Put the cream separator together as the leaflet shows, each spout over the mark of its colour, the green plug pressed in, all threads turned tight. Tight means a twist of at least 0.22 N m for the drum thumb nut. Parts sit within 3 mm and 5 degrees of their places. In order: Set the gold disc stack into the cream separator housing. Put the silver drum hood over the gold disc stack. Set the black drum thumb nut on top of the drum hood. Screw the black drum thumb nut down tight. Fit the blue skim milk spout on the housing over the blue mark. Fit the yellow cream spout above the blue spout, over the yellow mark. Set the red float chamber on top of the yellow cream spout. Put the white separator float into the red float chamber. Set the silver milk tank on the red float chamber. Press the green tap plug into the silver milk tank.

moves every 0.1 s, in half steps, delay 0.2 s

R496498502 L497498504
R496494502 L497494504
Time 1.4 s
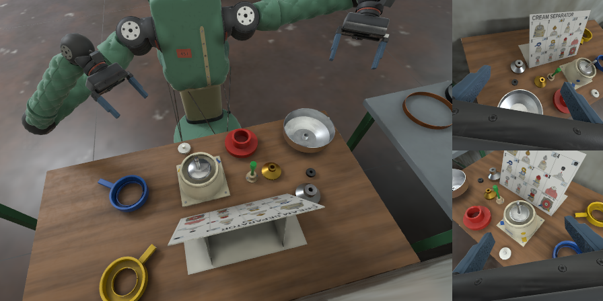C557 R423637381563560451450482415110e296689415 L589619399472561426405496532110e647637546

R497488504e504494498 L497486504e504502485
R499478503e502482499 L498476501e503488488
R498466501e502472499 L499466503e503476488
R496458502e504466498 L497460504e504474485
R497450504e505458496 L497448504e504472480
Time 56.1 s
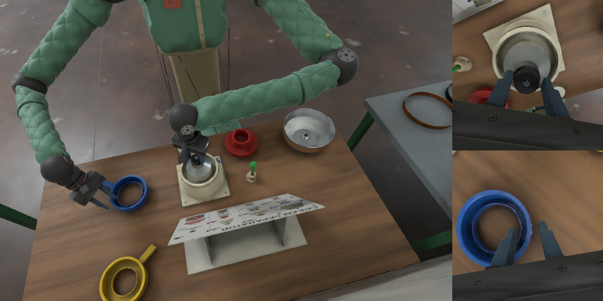C557 R387708329541589482461500408034e292663443 L467682358500600500401500515045e583628408

L501498502500392500500
L501498502500390500500
L501498502500392500500
L503496501499394498500e485526501
L502498504499410498500
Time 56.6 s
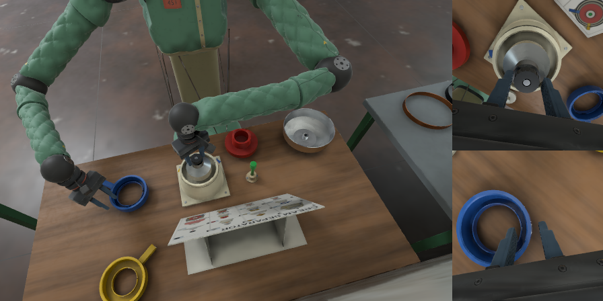C557 R387708329541589482461500408034e292663443 L467682358500600500437500422045e582636410

L502498504500428500500
L502498504500460500500
L501496502500486500500
hold
L501498502500500500460
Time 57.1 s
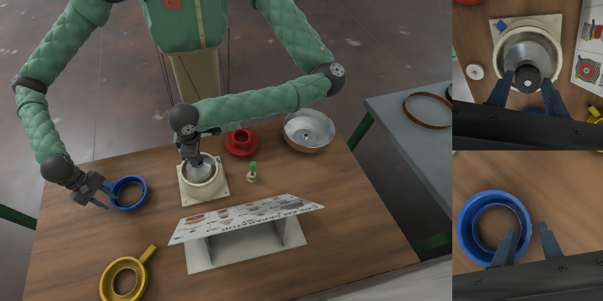C557 R387708329541589482461500408034e292663443 L467682358501600500496500400045e581640411

L501498502498500501460
L501496502498500501460
L502496504500500500460
L501496502500500500490
L501496502500500500490
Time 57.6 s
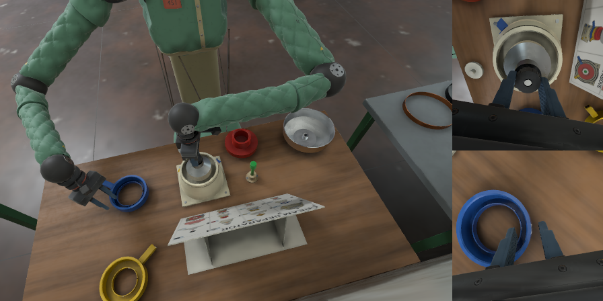C557 R387708329541589482461500408034e292663443 L467682358501600500496500400035e581640411

L501496502500508500490
L501496502500546500500
L501496502500588500500
L501496502500606500500
L503496501500610500500
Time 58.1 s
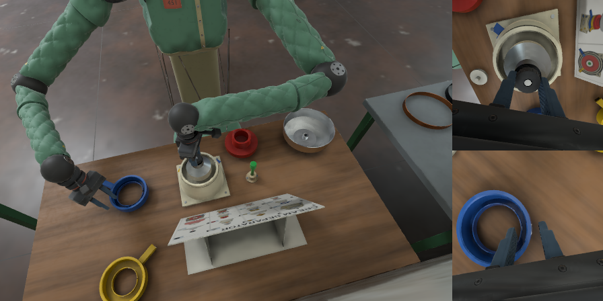C557 R387708329541589482461500408034e292663443 L467682358500600500463500407035e581638411

L502496499500608500500
L502496499500610500500
L500496500500612500500
L500496500500612500500e497468488
L499496498500608500500
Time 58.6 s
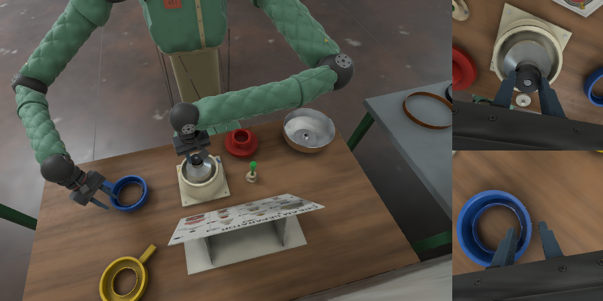C557 R387708329541589482461500408034e292664443 L467682358500600500401500485035e583630409

L499496498500610500500
L497496499498610501500
L497496499498612501500
L497496499498612501500
L496496500498610501500
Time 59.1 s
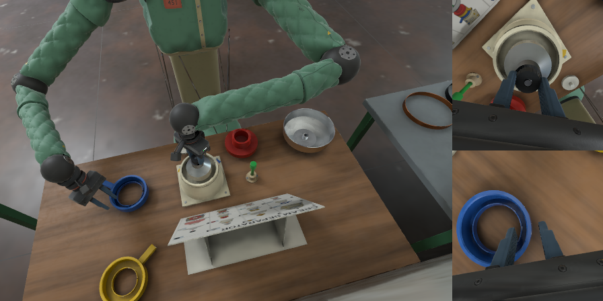C557 R387708329541589482461500408034e292664443 L468682358500600501437500577035e584622407

L496496500499610503500
L496496502501610502500
L496496502501610502500
L496496502501610502500e491478491
L495496503501610502500
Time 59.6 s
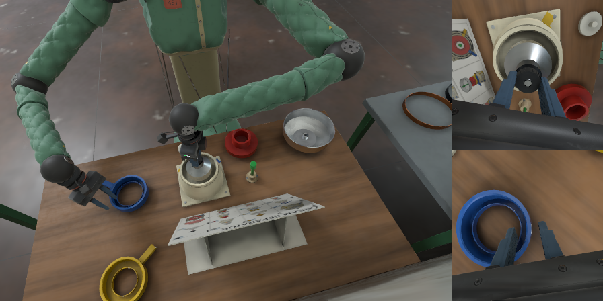C557 R387708329541589482461500408034e292663443 L468682358501600500534500594035e584617406

L495496504501610502500
L497496504501610502500
L497496504503612501500
L498496505503612501500
L498496505500610500500
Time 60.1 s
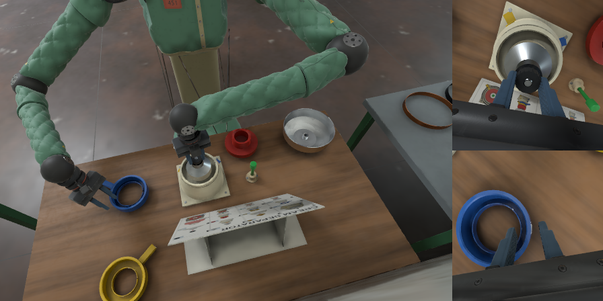C557 R387708329541589482461500408034e292663443 L467682358500600500598500518035e583611405

L498496505500610500500
L500496504502608499500
L500496504502592499500
L500496504500572500500
L500496504500542500500
